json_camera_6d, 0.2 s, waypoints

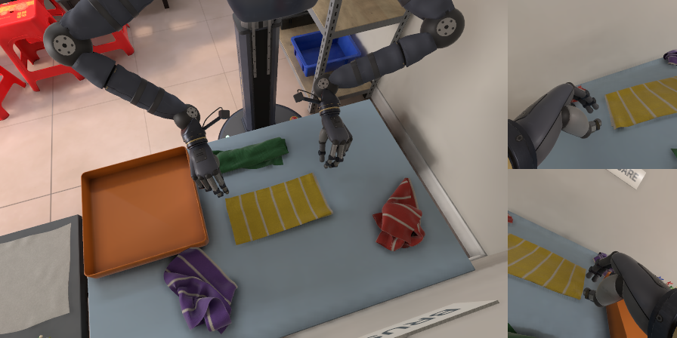R -90 53 846, 34 74 58, 15 57 -81, 19, tips 15 30 124, 24 64 125, 6 64 125, -10 41 66, -22 39 60. L 217 -24 883, -13 86 50, -39 -51 77, 18, tips 15 -30 124, 24 -63 125, 6 -63 126, -10 -40 66, -21 -39 60. Base. Camera 847, -3 -45 -89
{"right": {"position": [-0.090, 0.053, 0.846], "rotation": [0.927, -0.366, -0.081, 0.153, 0.566, -0.810], "gripper": 0.019, "thumb": [0.015, 0.030, 0.124], "index": [0.024, 0.064, 0.125], "middle": [0.006, 0.064, 0.125], "ring": [-0.010, 0.041, 0.066], "little": [-0.022, 0.039, 0.060]}, "left": {"position": [0.217, -0.024, 0.883], "rotation": [-0.911, 0.101, -0.400, -0.393, -0.506, 0.767], "gripper": 0.018, "thumb": [0.015, -0.030, 0.124], "index": [0.024, -0.063, 0.125], "middle": [0.006, -0.063, 0.126], "ring": [-0.010, -0.040, 0.066], "little": [-0.021, -0.039, 0.060]}, "base": [0.000, 0.000, 0.000]}

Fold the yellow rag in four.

{"right": {"position": [-0.090, 0.053, 0.846], "rotation": [0.927, -0.367, -0.081, 0.153, 0.566, -0.810], "gripper": 0.019, "thumb": [0.015, 0.029, 0.124], "index": [0.023, 0.064, 0.125], "middle": [0.006, 0.064, 0.126], "ring": [-0.010, 0.040, 0.065], "little": [-0.021, 0.039, 0.060]}, "left": {"position": [0.216, -0.023, 0.884], "rotation": [-0.911, 0.101, -0.400, -0.393, -0.507, 0.767], "gripper": 0.019, "thumb": [0.015, -0.030, 0.124], "index": [0.024, -0.063, 0.126], "middle": [0.007, -0.064, 0.126], "ring": [-0.010, -0.040, 0.066], "little": [-0.021, -0.039, 0.060]}, "base": [0.000, 0.000, 0.000]}
